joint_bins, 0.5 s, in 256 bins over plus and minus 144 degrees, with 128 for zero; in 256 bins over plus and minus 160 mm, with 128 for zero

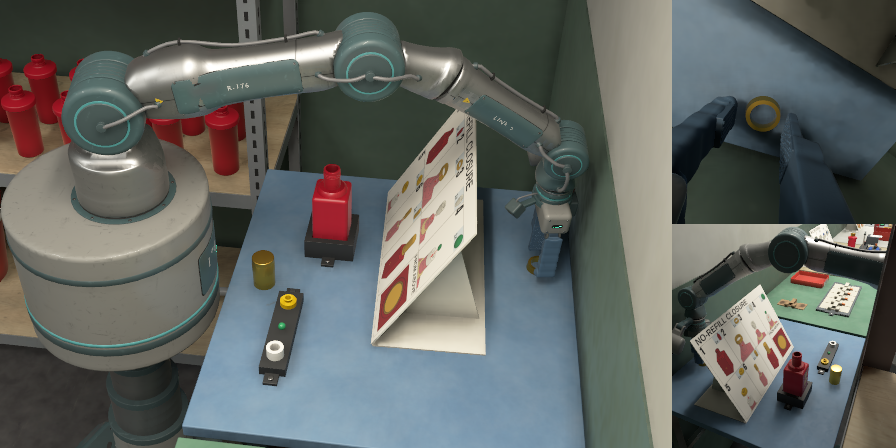R joints -3 74 51 11 56 -5, 764 72 832, -1 15 -99, -3 99 15, 53. Torso joints 262. Base. Camera 393 -1212 1955, 0 77 -64, 100 0 0

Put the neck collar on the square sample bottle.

128 129 127 128 128 128 133 128 128 128 128
